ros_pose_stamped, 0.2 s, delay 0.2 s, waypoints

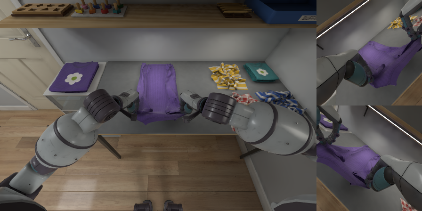R 505 -132 957, 10 3 -99, 96 24 11, 0, tips 19 53 153, 31 61 154, 6 63 155. L 511 120 957, 9 -3 -100, -96 25 -10, 0, tips 24 -49 154, 27 -69 154, 10 -63 156. Base. Head 0 54. Camera 156 0 1487, 58 0 -81, 0 -100 0
right_pose: {position: {x: 0.5049, y: -0.1321, z: 0.9567}, orientation: {x: 0.613, y: 0.788, z: 0.043, w: 0.031}}
right_gripper: {position: 0.0000}
right_thumb: {thumb_x: 0.0192, thumb_y: 0.0534, thumb_z: 0.1526}
right_index: {index_x: 0.0306, index_y: 0.0610, index_z: 0.1544}
right_middle: {middle_x: 0.0055, middle_y: 0.0631, middle_z: 0.1546}
left_pose: {position: {x: 0.5106, y: 0.1197, z: 0.9574}, orientation: {x: -0.611, y: 0.790, z: -0.040, w: 0.028}}
left_gripper: {position: 0.0000}
left_thumb: {thumb_x: 0.0245, thumb_y: -0.0492, thumb_z: 0.1538}
left_index: {index_x: 0.0271, index_y: -0.0694, index_z: 0.1543}
left_middle: {middle_x: 0.0102, middle_y: -0.0635, middle_z: 0.1557}
base: {forward: 0.0000, left: 0.0000, turn_left: 0.000}
head: {pan: 0.000, tilt: 0.948}

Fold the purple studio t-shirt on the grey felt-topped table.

right_pose: {position: {x: 0.5149, y: -0.1321, z: 0.9967}, orientation: {x: 0.631, y: 0.774, z: 0.041, w: 0.030}}
right_thumb: {thumb_x: 0.0266, thumb_y: 0.0896, thumb_z: 0.1338}
right_index: {index_x: 0.0279, index_y: 0.0364, index_z: 0.1418}
right_middle: {middle_x: 0.0069, middle_y: 0.0501, middle_z: 0.1472}
left_pose: {position: {x: 0.5206, y: 0.1197, z: 0.9974}, orientation: {x: -0.611, y: 0.790, z: -0.040, w: 0.027}}
left_thumb: {thumb_x: 0.0261, thumb_y: -0.0889, thumb_z: 0.1338}
left_index: {index_x: 0.0290, index_y: -0.0453, index_z: 0.1435}
left_middle: {middle_x: 0.0074, middle_y: -0.0483, middle_z: 0.1471}
base: {forward: 0.0007, left: 0.0001, turn_left: 0.000}
head: {pan: 0.000, tilt: 0.947}
